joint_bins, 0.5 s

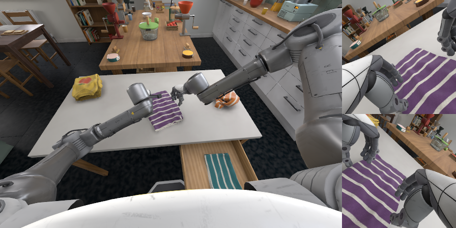R joints 93 51 -122 114 22 -33 106, 621 -85 885, -3 8 -100, 91 42 1, 39, tips 14 23 134, 25 78 135, 6 79 135, -11 79 131. L joints 38 29 -51 116 15 -95 74, 613 80 877, 2 -8 -100, -99 -12 -1, 39, tips 14 -23 134, 25 -78 135, 6 -78 136, -11 -80 132. Torso joints 722. Base. Camera 130 -7 1412, 60 -5 -80, -9 -100 0

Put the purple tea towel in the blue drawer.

120 99 133 92 138 137 126 95 128 128 128 128 128 128 128 128 128 128 128 128 123 127 127 120 120 132 136 97 128 128 128 128 128 128 128 128 128 128 128 128 129 128 128 128
